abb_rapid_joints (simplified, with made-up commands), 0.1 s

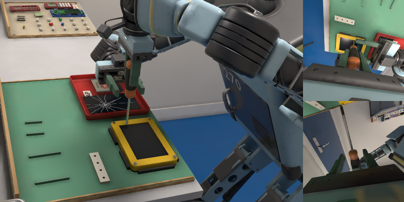R joints 62 41 -40 118 -60 44 -56, 430 -32 185, -1 100 -2, -100 -1 0, 56. L joints 147 10 -99 95 119 -84 81, 432 -20 229, -1 -1 -100, 0 -100 1, 29. Torso joints 387. Base. Camera 758 813 708, -36 -78 -52, -93 35 13
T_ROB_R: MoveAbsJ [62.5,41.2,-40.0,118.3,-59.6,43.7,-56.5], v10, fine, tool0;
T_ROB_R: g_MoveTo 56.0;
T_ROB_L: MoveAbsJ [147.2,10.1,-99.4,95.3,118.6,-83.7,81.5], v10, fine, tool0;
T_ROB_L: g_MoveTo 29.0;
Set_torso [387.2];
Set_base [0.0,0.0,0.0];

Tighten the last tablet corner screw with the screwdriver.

T_ROB_R: MoveAbsJ [59.4,45.2,-34.6,118.3,-54.0,47.7,-59.9], v300, fine, tool0;
T_ROB_L: g_MoveTo 0.0;
Set_base [-0.1,0.0,0.0];
